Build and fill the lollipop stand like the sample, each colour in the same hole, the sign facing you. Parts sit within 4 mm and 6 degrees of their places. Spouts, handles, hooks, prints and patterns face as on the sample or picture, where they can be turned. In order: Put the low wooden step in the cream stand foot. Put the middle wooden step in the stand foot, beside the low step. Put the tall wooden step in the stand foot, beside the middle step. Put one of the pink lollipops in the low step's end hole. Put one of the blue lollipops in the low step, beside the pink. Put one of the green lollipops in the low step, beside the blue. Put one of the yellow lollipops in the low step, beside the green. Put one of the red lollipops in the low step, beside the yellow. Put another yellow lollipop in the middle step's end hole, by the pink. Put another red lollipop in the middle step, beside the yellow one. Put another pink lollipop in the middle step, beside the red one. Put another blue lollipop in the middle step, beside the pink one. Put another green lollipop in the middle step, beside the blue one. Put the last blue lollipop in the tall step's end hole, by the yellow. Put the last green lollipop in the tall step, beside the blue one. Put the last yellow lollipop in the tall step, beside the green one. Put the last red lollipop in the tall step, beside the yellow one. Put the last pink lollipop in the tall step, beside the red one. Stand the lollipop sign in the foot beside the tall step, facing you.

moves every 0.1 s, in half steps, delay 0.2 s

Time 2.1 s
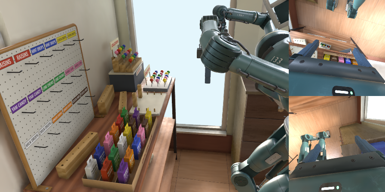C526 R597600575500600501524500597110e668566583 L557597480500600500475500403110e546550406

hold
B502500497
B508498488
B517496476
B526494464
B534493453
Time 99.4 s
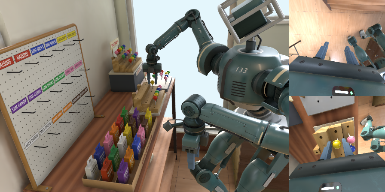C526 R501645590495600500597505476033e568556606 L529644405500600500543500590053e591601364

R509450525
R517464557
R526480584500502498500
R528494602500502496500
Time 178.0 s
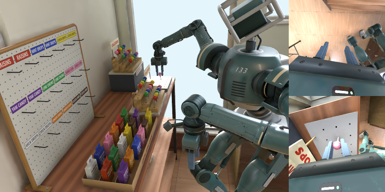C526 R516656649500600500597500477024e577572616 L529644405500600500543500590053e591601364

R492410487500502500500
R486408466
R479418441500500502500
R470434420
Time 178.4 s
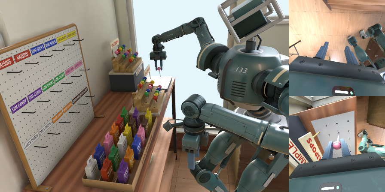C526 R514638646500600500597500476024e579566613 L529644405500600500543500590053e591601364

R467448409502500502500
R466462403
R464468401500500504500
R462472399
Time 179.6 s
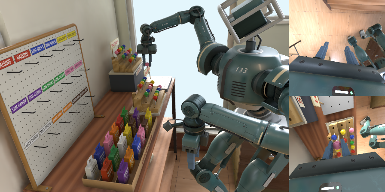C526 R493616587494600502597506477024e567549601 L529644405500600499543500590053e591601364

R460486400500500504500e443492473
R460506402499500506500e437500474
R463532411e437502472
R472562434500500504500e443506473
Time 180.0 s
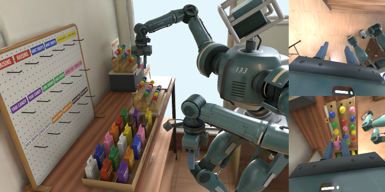C526 R484613563491600503597509477024e555548595 L529644405500600500543500590053e591601364

R481578457
R491572479
R497552494
R500528500
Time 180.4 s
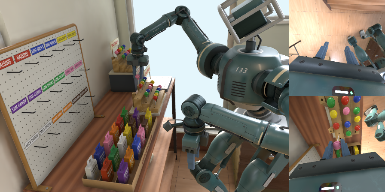C526 R480626553490599503597510477024e545549590 L529644405500600500543500590053e591601364

hold
hold
hold
R500502502
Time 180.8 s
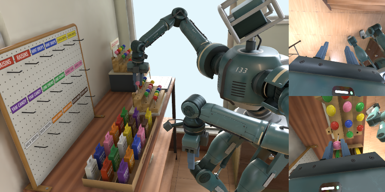C526 R480631552490599503597511477024e544550590 L529644405500600500543500590053e591601364

R498506502
R498510502
R498510502
R500510500
R500512500
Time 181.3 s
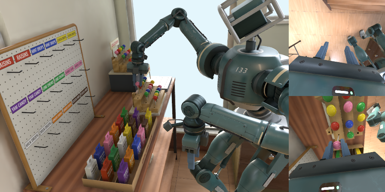C526 R479632553490599503597511477024e543551590 L529644405500600500543500590053e591601364

R500512500
R500512500
R500510500
R500510500
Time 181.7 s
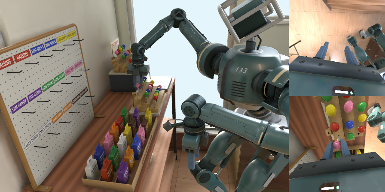C526 R479635553490599503597511477024e542551590 L529644405500600500543500590053e591601364

R500510500
R500512500
R500512500
R500510500
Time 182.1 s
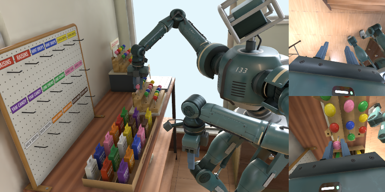C526 R479637553490599503597511477024e541552590 L529644405500600500543500590053e591601364

R502510500
R502510500
R500508500
hold
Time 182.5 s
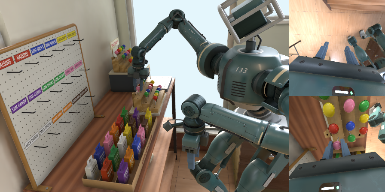C526 R480640553490599503597511477024e541552590 L529644405500600500543500590053e591601364

hold
hold
R500500500500500502510
R500500500500500502509
hold
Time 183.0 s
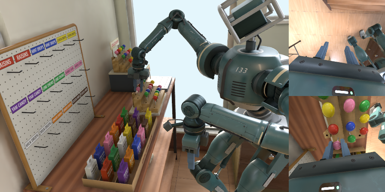C526 R480640553489599503597511477029e541553590 L529644405500600500543500590053e591601364

hold
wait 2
R500480500
R500458502
R501444510
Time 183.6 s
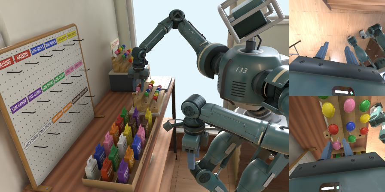C526 R479637553489599503597511477033e541552590 L528644405500600500543500590053e591601364

R505446527500500498497
R509458560500500496500
R513472590499502494500
R517484607499502494500
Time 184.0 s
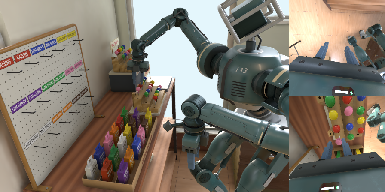C526 R480628559490599503597511477030e548552595 L529644405500600500543500590053e591601364

R516492611499500494500e545526542
R516500611499500494500e540524535
R518502615501502494500
R518506615501502494500
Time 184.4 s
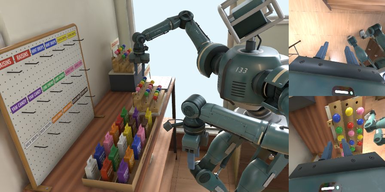C526 R484625584494600501597506476030e557558604 L529644405500600500543500590053e591601364

R518510615501500494500
R516512615501500494500
R516514613501502494500
R516518613501502494500
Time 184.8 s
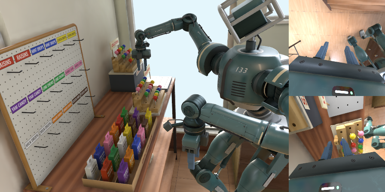C526 R487627606498600500597502475030e563563609 L529644405500600500543500590053e591601364

R516520613499500494500
R515522607
R514524598500502496500
R512522578
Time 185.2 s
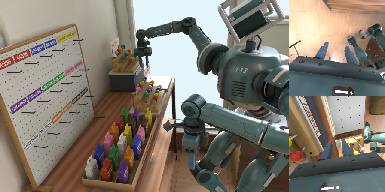C526 R491631631501600499597498475030e562569612 L529644405500600500543500590053e591601364

R507520553500500496500
R503512525
hold
hold
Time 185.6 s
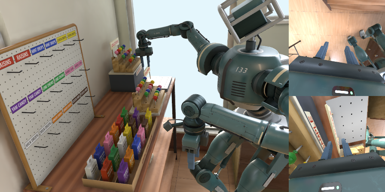C526 R492635641504600498597496474030e559573613 L529644405500600500543500590053e591601364

hold
R498518498
R498538498
R500548498
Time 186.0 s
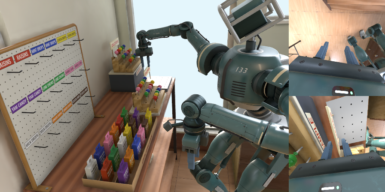C526 R492637640503600499597496474030e559574613 L529644405500600500543500590053e591601364

R500542498
R500524498
R500508500
hold
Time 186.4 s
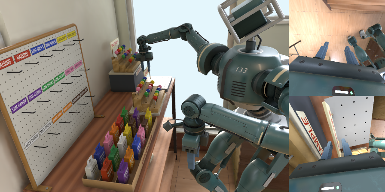C526 R492644640504600499597496474030e559576614 L529644405500600500543500590053e591601364

R500500500500500500470
hold
hold
hold
hold
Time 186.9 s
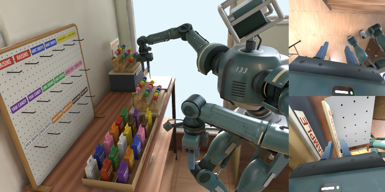C526 R492644640504600499597496474016e559576614 L529644405500600500543500590053e591601364

hold
hold
hold
R500478500
R498456500
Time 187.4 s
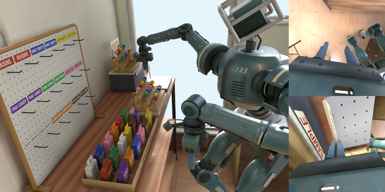C526 R492644640504600499597496474005e559576614 L529644405500600500543500590053e591601364

R495432495
R490424483
R477428455
R463440427e484468480
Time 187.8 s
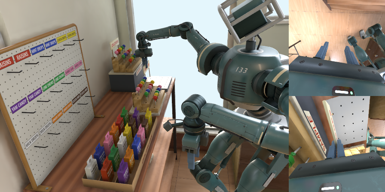C526 R491632639503600499597496474005e559573613 L529644405500600500543500590053e591601364

R455456410500500502500
R452466403
R452472399
R454476400
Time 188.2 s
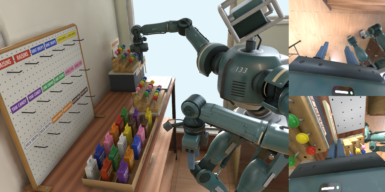C526 R482621621503600499597497474005e555566609 L529644405500600499543500590053e591601364

R462478397
R471480394500498502500
R484482389
R496484389
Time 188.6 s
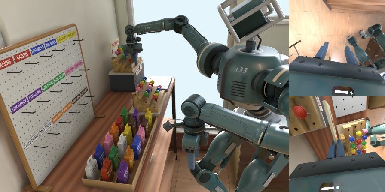C526 R474617596503600500597497475005e548561602 L529644405500600499543500590053e591601364

R507486392498498502500e499466472
R517492399
R516498421
R511506447500500502500
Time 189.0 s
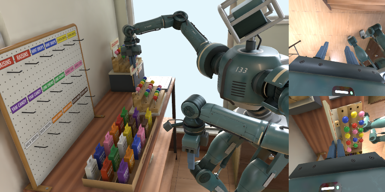C526 R476615574502600499597498477005e547554596 L529644405500600500543500590053e591601364

R505506476
hold
hold
hold
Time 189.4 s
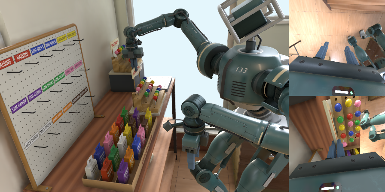C526 R477615569501600499597499476005e547552595 L529644405500600500543500590053e591601364

hold
R500500500
R498502500
R496506500
R494508501
R494508501
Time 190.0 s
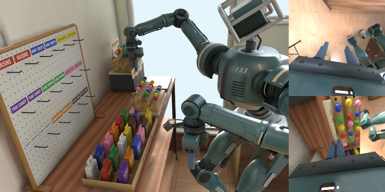C526 R477616569501600499597499476005e546553595 L529644405500600500543500590053e591601364

R494508501
R494510501
R494510501
R494508501
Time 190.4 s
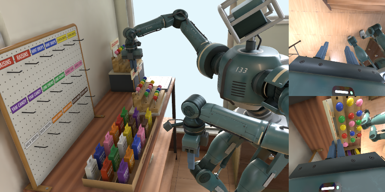C526 R475617570501600499597499476005e545553594 L529644405500600500543500590053e591601364

R494508501
R496510501
R498510500
R500510500
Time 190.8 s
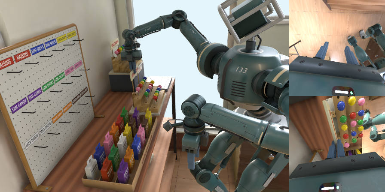C526 R474620570501600499597499476005e544554594 L529644405500600500543500590053e591601364

R500510500
R500510500
R500500500
hold
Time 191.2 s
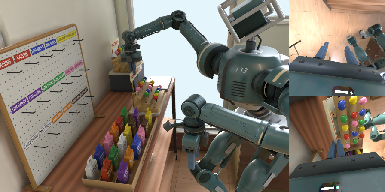C526 R474621570501600500597499476005e544554594 L529644405500600500543500590053e591601364

hold
hold
hold
hold
R502498500
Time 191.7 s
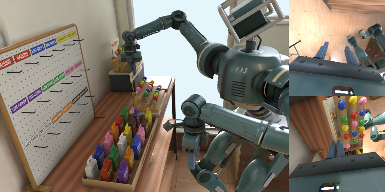C526 R474621570501600499597499476005e544554594 L529644405500600500543500590053e591601364

R502484500
R502470500
R510468497
R521478495502500498500
R517490496
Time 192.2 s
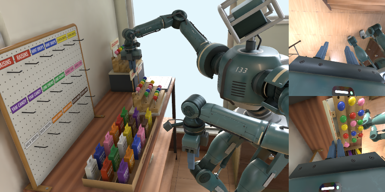C526 R475616570501600499597499476005e545553594 L529644405500600500543500590053e591601364

hold
hold
hold
R498504500
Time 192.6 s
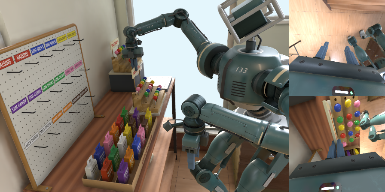C526 R477615569502600500597498476005e546552594 L529644405500600500543500590053e591601364

R496508501
R496510501
R496510501
R496510501
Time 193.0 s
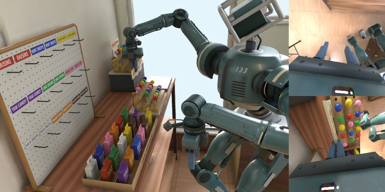C526 R476616569502600500597498476005e546553594 L529644405500600500543500590053e591601364

R494510501
R494508501498500500500
R494508501
R496510501
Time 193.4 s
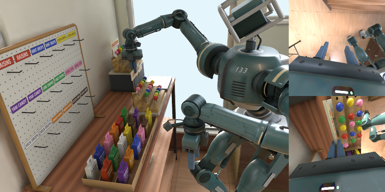C526 R475619570502600500597498476005e545553594 L529644405500600500543500590053e591601364

R498510500
R500510500
R500510500
R500512500
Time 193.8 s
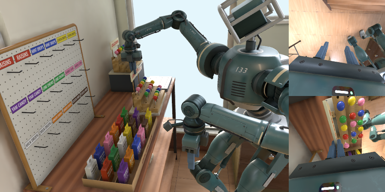C526 R475621570502600499597498476005e544554594 L529644405500600500543500590053e591601364

R500512500
R500512500
R500512500
R500512500
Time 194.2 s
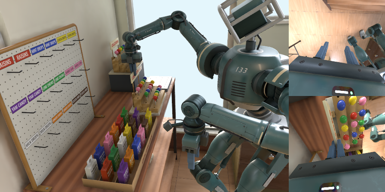C526 R475623570502600499597498476005e543555595 L529644405500600500543500590053e591601364

R500510500
R500510500
R500510500
R500508500
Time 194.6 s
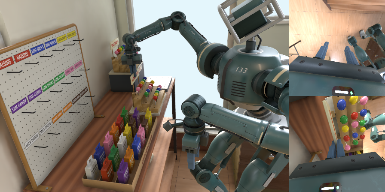C526 R474625570502600499597498476005e543556595 L529644405500600500543500590053e591601364

hold
hold
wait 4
R500502500500500500521
hold
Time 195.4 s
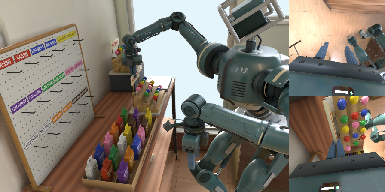C526 R474626570502600499597498476005e543556595 L529644405500600500543500590053e591601364

hold
hold
hold
hold
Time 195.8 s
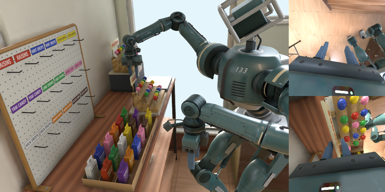C526 R474626570502600499597498476026e543556595 L529644405500600500543500590053e591601364

hold
hold
R500498500500500500474
hold
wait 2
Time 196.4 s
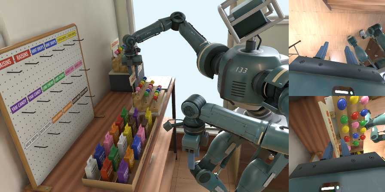C526 R474626570502600499597498476015e543556595 L529644405500600500543500590053e591601364

hold
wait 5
R500500500500500500521
hold
hold
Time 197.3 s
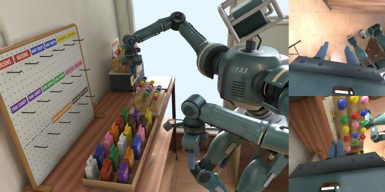C526 R474626570502600499597498476007e543556595 L529644405500600500543500590053e591601364

hold
hold
hold
hold
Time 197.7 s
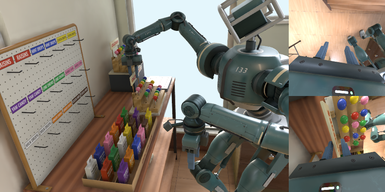C526 R474626570502600499597498476026e543556595 L529644405500600500543500590053e591601364

hold
R500500500500500502474
hold
hold
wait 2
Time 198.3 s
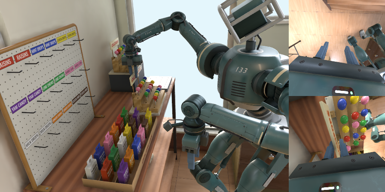C526 R474626570501600499597499476006e543556595 L529644405500600500543500590053e591601364

hold
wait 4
R500502500500500500521
hold
hold
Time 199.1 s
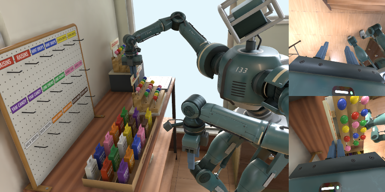C526 R474626570501600499597499476010e543556595 L529644405500600500543500590053e591601364

hold
hold
hold
hold
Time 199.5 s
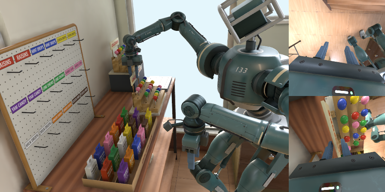C526 R474626570501600499597499476026e543556595 L529644405500600500543500590053e591601364

hold
R500498500500500500474
hold
R500500500
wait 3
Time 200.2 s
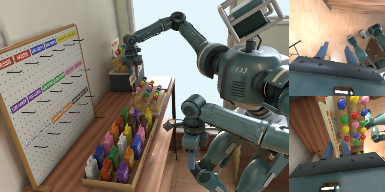C526 R474626570501600499597499476026e543556595 L529644405500600500543500590053e591601364

hold
hold
hold
hold
